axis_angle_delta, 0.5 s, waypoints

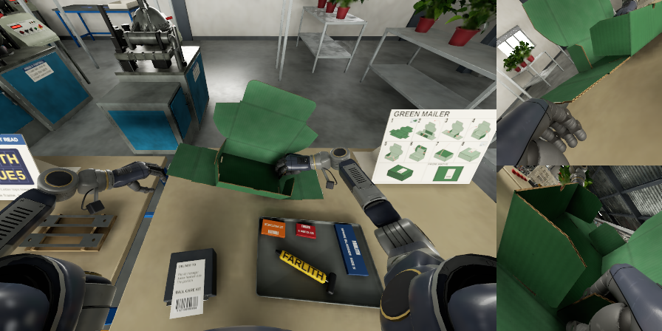R 545 -136 801, 20 50 -84, -4 86 50, 0, tips 15 39 124, 21 51 126, 3 51 124, -12 52 121, -29 52 110. L 441 332 873, 22 -22 -95, -66 69 -31, 37, tips 15 -21 124, 21 -73 125, 4 -72 125, -13 -73 122, -28 -75 109. Base. Head 0 50. Camera 108 1 1376, 64 0 -77, 0 -100 0

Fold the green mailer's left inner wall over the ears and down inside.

right position: 0.0 -0.1 -0.9; rotation: 1.00 0.08 -0.02 7.6; gripper: 0.0; thumb: 0.5 2.9 -1.3; index: -0.2 -2.2 -1.1; middle: 0.1 -0.8 -0.4; ring: 0.0 -0.1 -0.1; little: 0.3 -0.5 -0.2
left position: 0.1 0.0 0.0; rotation: 0.54 0.77 -0.35 0.1; gripper: 3.7; thumb: 0.0 0.1 0.0; index: 0.0 -0.1 0.0; middle: 0.0 0.0 0.0; ring: 0.0 0.0 -0.1
base: 0.0 0.0 0.0
